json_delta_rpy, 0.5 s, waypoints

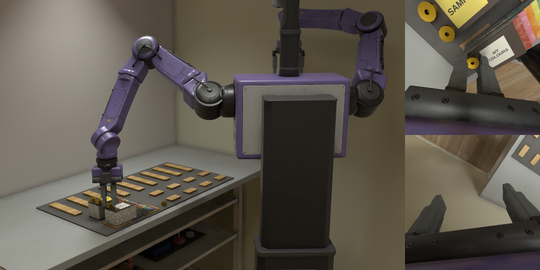R 483 -76 461, 0 0 -100, 0 100 0, 94. L 69 583 84, 0 0 -100, 5 -100 0, 20. Base. Camera -1448 280 678, 97 -1 -24, -1 -100 -1

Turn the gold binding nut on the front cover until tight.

{"right": {"position": {"x": 0.1, "y": 0.3, "z": -0.1}}, "left": {"position": {"x": 0.1, "y": 0.1, "z": -2.2}, "rotation": {"roll": 0.1, "pitch": 0.0, "yaw": -59.2}, "grip": 0.10}}
